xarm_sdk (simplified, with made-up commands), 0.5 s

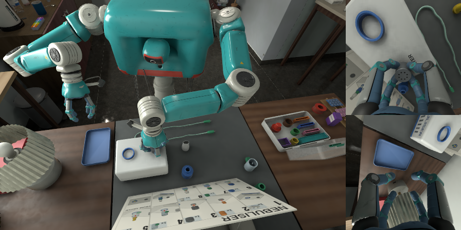R 412 -248 191, 43 4 -90, 89 -16 42, 50, tips 0 -32 123, 31 0 123, 0 32 123, -31 0 123. L 483 24 107, 1 -3 -100, -91 -42 0, 24, tips 0 18 121, 19 0 122, 0 -19 121, -19 0 121. Base. Camera 771 113 696, -60 -5 -80, -8 100 0
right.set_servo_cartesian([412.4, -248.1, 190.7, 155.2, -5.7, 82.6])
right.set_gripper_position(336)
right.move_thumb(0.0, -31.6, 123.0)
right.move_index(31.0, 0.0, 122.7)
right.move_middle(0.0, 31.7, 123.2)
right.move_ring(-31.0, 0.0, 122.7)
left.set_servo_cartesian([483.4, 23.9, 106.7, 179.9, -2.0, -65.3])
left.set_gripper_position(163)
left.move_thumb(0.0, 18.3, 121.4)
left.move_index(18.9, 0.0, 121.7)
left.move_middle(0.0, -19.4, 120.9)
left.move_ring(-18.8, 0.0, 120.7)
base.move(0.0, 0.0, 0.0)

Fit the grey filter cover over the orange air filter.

right.set_servo_cartesian([412.0, -248.0, 190.7, 155.2, -5.7, 82.6])
right.move_thumb(0.0, -32.0, 123.6)
right.move_index(31.3, 0.0, 122.8)
right.move_middle(0.0, 31.6, 122.8)
right.move_ring(-31.3, 0.0, 122.8)
left.set_servo_cartesian([482.8, 23.8, 95.5, 179.9, -2.0, -65.4])
left.set_gripper_position(65)
left.move_thumb(0.0, -9.5, 101.7)
left.move_index(-20.0, 0.0, 89.7)
left.move_middle(0.0, 18.1, 90.8)
left.move_ring(19.2, 0.0, 89.6)
